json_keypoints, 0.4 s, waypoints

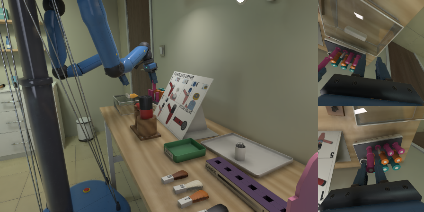R 546 -82 194, 26 -7 -96, 24 97 0, 24. L 448 115 176, 41 -10 -91, 7 99 -8, 30. Base. Camera -320 -1076 377, 65 72 -26, 73 -68 -3
{"right": {"points": [514.3, -74.0, 309.3, 540.6, -103.5, 193.9, 551.3, -60.8, 193.8]}, "left": {"points": [398.9, 127.2, 284.3, 450.2, 140.2, 173.7, 446.5, 90.4, 177.5]}, "base": [0.0, 0.0, 0.000]}

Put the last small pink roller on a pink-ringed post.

{"right": {"points": [541.1, -42.5, 286.9, 567.9, -71.0, 171.7, 578.6, -32.5, 171.6]}, "left": {"points": [395.0, 130.3, 282.4, 446.4, 144.1, 172.0, 443.0, 94.2, 175.5]}, "base": [0.1, 0.1, 0.000]}
